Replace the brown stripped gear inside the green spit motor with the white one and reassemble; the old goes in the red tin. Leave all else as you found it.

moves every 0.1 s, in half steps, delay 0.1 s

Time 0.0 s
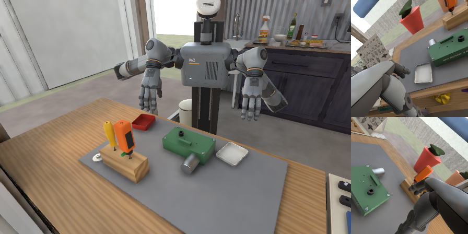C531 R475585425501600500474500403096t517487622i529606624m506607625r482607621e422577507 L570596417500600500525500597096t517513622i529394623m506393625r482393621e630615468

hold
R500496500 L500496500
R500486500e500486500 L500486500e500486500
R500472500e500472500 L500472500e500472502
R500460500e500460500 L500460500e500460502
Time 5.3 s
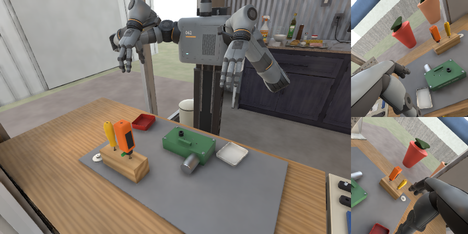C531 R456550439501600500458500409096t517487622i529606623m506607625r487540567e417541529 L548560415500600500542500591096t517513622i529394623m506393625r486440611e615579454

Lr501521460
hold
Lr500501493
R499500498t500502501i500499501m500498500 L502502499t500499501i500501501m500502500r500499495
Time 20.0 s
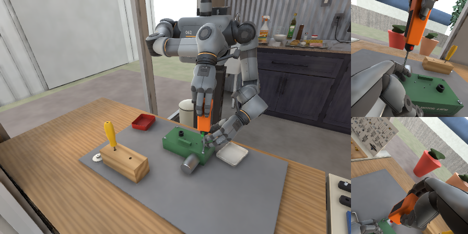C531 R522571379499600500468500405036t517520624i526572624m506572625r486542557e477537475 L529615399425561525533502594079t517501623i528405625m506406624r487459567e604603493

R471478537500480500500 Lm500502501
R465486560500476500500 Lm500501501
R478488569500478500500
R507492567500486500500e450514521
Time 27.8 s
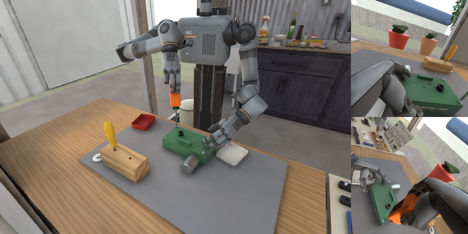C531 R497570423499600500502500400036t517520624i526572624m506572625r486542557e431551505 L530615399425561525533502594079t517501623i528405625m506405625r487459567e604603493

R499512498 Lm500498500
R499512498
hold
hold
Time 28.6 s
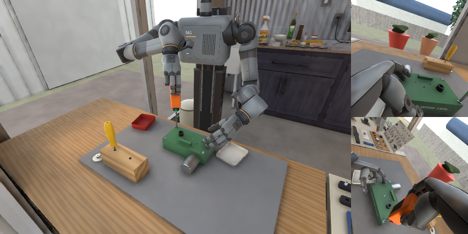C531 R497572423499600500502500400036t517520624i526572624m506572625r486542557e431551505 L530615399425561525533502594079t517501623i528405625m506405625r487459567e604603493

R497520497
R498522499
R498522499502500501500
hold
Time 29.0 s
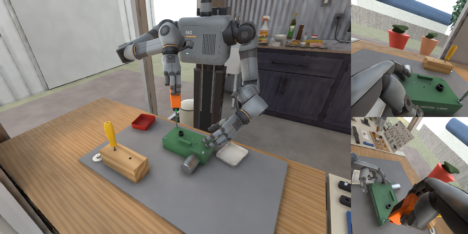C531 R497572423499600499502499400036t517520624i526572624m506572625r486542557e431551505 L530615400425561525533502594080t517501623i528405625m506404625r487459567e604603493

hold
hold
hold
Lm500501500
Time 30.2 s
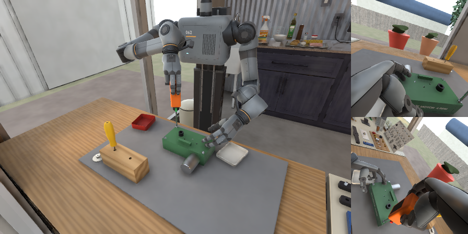C531 R498571423498600499502499400036t517520624i526572624m506572625r486542557e432551505 L530615400425561525533502594080t517501623i528405625m506404624r487459567e604603493

hold
hold
hold
R495524497
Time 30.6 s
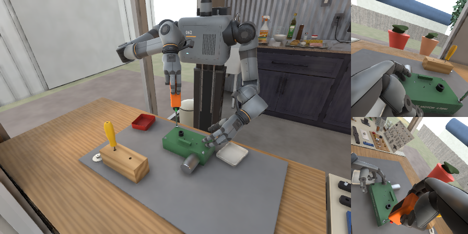C531 R498571423498600499502499400036t517520624i526572624m506572625r486542557e432551505 L530615399425561525533502594080t517501623i528405625m506404625r487459567e604603493

Lm500502500
R498522499
hold
hold
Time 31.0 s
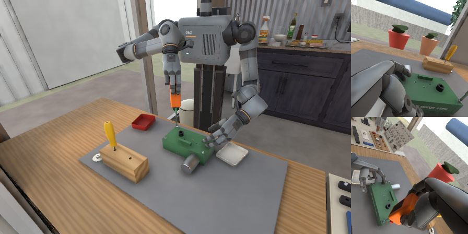C531 R497571423498600499502499400036t517520624i526572624m506572625r486542557e432551505 L530615399425561525533502594080t517501623i528405625m506405624r487459567e604603493

hold
hold
hold
Lm500503501
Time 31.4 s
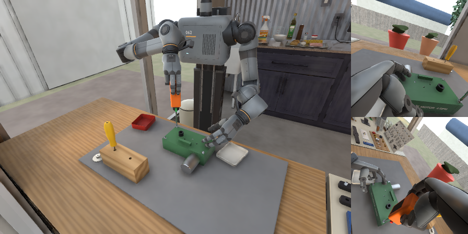C531 R497571423498600499502499400036t517520624i526572624m506572625r486542557e432551505 L530615399425561525533502594080t517501623i528405625m506405624r487459567e604603493

R497520497
R497512497
R498504499
R498504499
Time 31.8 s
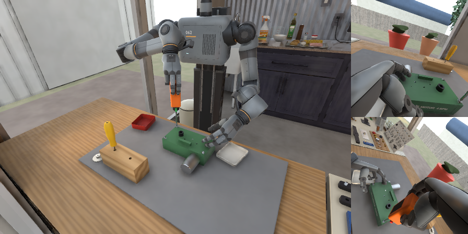C531 R497571423498600500502500400036t517520624i526572624m506572625r486542557e432551505 L530615399425561525533502594079t517501623i528405625m506405625r487459567e604603493

R499504498
Lm500501500
R499504498
Lm500501500
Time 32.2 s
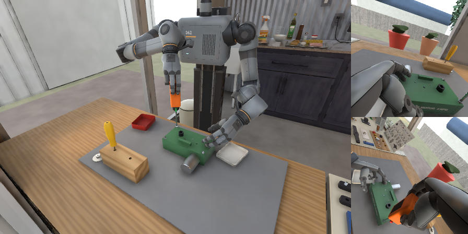C531 R497571423498600500502500400036t517520624i526572624m506572625r486542557e432551505 L530615399425561525533502594079t517501623i528405625m506406625r487459567e604603493

hold
R499500498
R499492498 Lm500500501
R493484490499502498500
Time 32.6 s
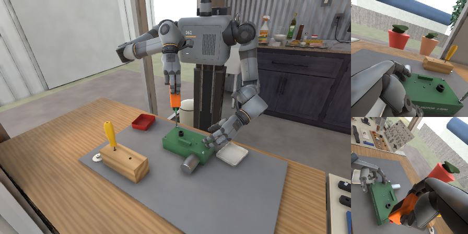C531 R497571423498600500502500400036t517520624i526572624m506572625r486542557e432551505 L529615399425561525533502594079t517501623i528405625m506406624r487459567e604603493

R477480465498510499500
R462484442498518501500
R455488432500520500500
R456496434500518500500
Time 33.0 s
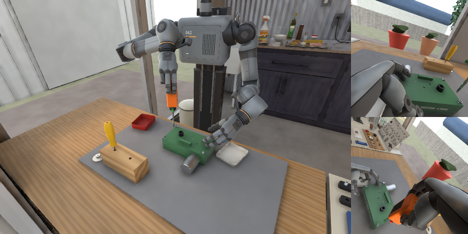C531 R492568415499600500493500400036t517520624i526572624m506572625r486542557e434548501 L530615399425561525533502594079t517501623i528405625m506406625r487459567e604603493

R461506443498512501500e510488485
R471514456498508501500e505490490 Lm500499500
R485510475e503496495
R496504493e502504499
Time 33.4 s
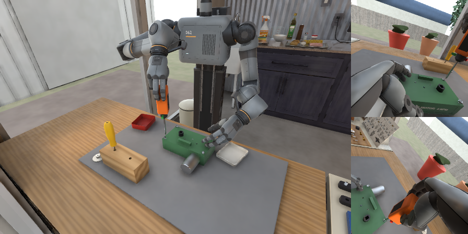C531 R484570404499600500485500401036t517520624i526572624m506572625r486542557e435547499 L529615399425561525533502594079t517501623i528405625m506406624r487459567e604604493

Re500500500
Lm500498501
hold
R499500498
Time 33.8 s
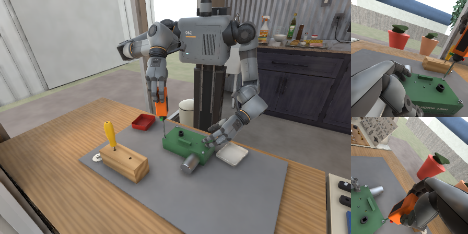C531 R484570404499600500485499401036t517520624i526572624m506572625r486542557e435547499 L530615399425561525533502594079t517501623i528405625m506405624r487459567e604603493

R498504499502500499500
R498508499
R498512499
R499512498
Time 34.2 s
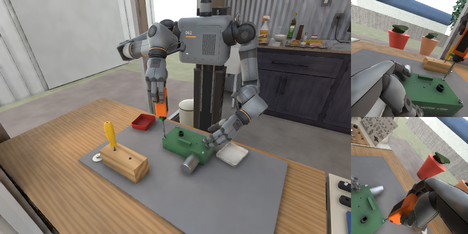C531 R484571404499600500485500401036t517520624i526572624m506572625r486542557e435547499 L530615399425561525533502594079t517501623i528405625m506405625r487459567e604603493

R499508498
hold
Lm500498500
hold
R499506498
R499512498
R499518498 Lm500498501
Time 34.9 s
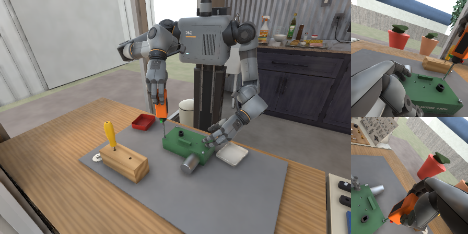C531 R484572404499600500485500401036t517520624i526572624m506572625r486542557e435548499 L530615399425561525533502594080t517501623i528405625m506405624r487459567e604603493

R499520498
Lm500499501
hold
R497518497
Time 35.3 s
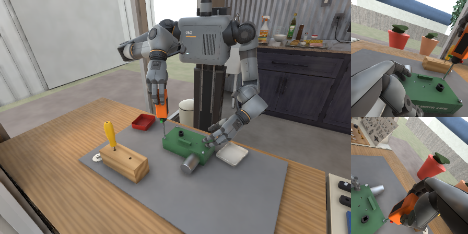C531 R484572404499600500485499401036t517520624i526572624m506572625r486542557e435548499 L530615400425561525533502594080t517501623i528405625m506404625r487459567e604603493

hold
hold
Lm500500501
R497518497
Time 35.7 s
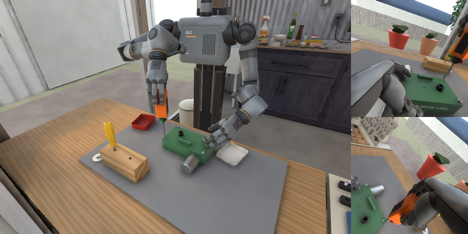C531 R484572404499600500485499401036t517520624i526572624m506572625r486542557e435548499 L530615400425561525533502594080t517501623i528405625m506404625r487459567e604603493

Lm500501500
R497518497
hold
hold
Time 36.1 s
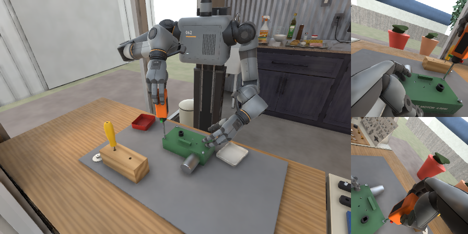C531 R484572404499600500485499401036t517520624i526572624m506572625r486542557e435548499 L530615400425561525533502594080t517501623i528405625m506404624r487459567e604603493

hold
hold
R497518497
R499518496 L501510498
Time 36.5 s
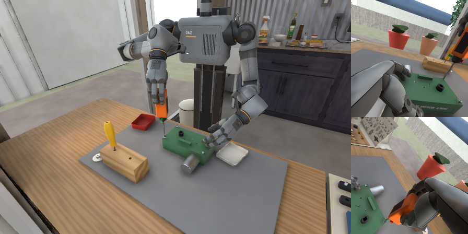C531 R484572404499600500485499401036t517520624i526572624m506572625r486542557e435548499 L530615400425561525533502594080t517501623i528405625m506404624r487459567e604603493

hold
hold
Lm500502500
hold
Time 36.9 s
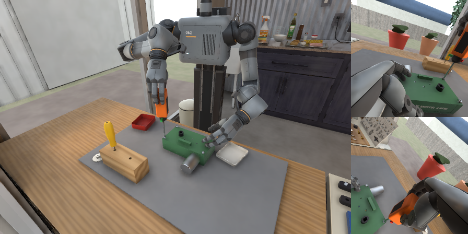C531 R484571404499600500485499401036t517520624i526572624m506572625r486542557e436548499 L530615400425561525533502594080t517501623i528405625m506404624r487459567e604603493

hold
R498520499
Lm500503501
hold
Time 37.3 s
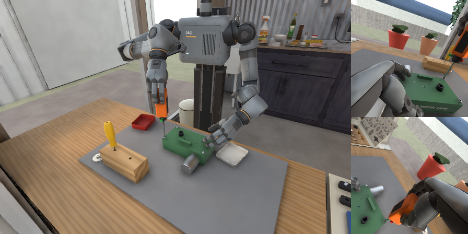C531 R484571404499600500485499401036t517520624i526572624m506572625r486542557e436548499 L530615400425561525533502594080t517501623i528405625m506404624r487459567e604603493

hold
hold
hold
R497516497
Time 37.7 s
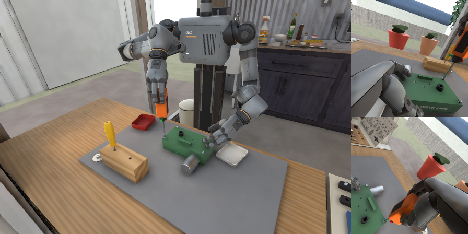C531 R484571404499600500485499401036t517520624i526572624m506572625r486542557e436548499 L530615400425561525533502594080t517501623i528405625m506404625r487459567e604603493

R497510497
R497504497 L499510498
R498504499 L499510498
hold
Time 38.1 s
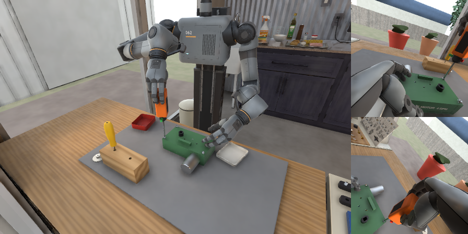C531 R484571404499600500485500401036t517520624i526572624m506572625r486542557e436547499 L530615399425561525533502594079t517501623i528405625m506405625r487459567e604604493

R499504498
hold
hold
R499502498 L500508500t500498500i500501500m500502500
